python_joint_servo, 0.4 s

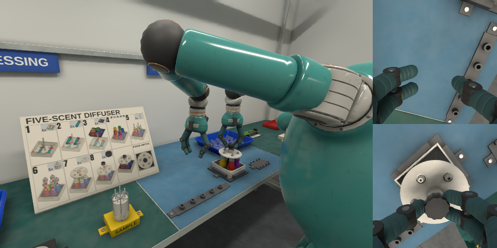R joints 101 24 -85 97 -84 81 38, 356 56 131, -4 -5 -100, -58 -81 6, 19, tips 0 -18 145, 12 18 146, -12 18 146. L joints 99 75 -99 121 -85 67 -101, 383 240 131, 0 0 -100, -96 -27 0, 39, tips 0 29 145, 12 -28 146, -12 -28 146. Torso joints 485. Base. Camera -100 679 436, 75 -60 -28, -62 -79 5
right.servo_j([1.769, 0.420, -1.483, 1.692, -1.461, 1.406, 0.661])
right.gripper.move(0.019)
right.move_thumb(0.000, -0.018, 0.145)
right.move_index(0.012, 0.018, 0.146)
right.move_middle(-0.012, 0.018, 0.146)
left.servo_j([1.730, 1.314, -1.729, 2.110, -1.489, 1.178, -1.767])
left.gripper.move(0.039)
left.move_thumb(0.000, 0.029, 0.145)
left.move_index(0.012, -0.028, 0.146)
left.move_middle(-0.012, -0.028, 0.146)
torso.move(0.485)
base.move(0.000, 0.000, 0.000)

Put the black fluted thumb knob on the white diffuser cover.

right.servo_j([1.781, 0.452, -1.512, 1.700, -1.419, 1.342, 1.542])
right.gripper.move(0.004)
right.move_thumb(0.000, 0.006, 0.134)
right.move_index(0.012, -0.001, 0.138)
right.move_middle(-0.012, 0.000, 0.139)
left.servo_j([1.729, 1.314, -1.729, 2.110, -1.489, 1.178, -1.768])
